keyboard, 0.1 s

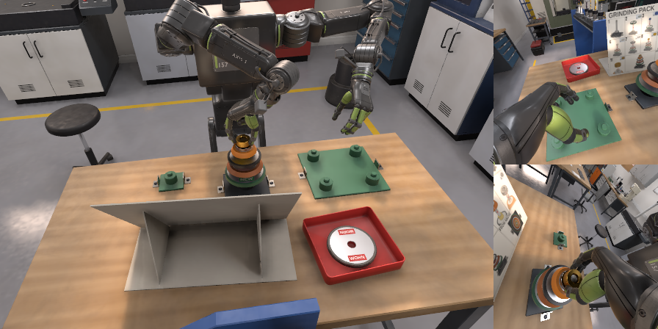R -33 531 720, 0 100 1, -93 0 37, 32, tips 17 22 124, 24 69 125, 7 71 125, -10 43 56, -22 42 51. L 273 568 836, -46 88 -10, -22 0 98, 62, tips 15 -8 124, 24 -85 125, 6 -85 126, -10 -40 66, -21 -40 59. Base. Camera 723, -3 66 75, 100 4 0

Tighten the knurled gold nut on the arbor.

R> z2 thumb 0 -4 1 index 0 3 1 middle 0 3 1 L> x1
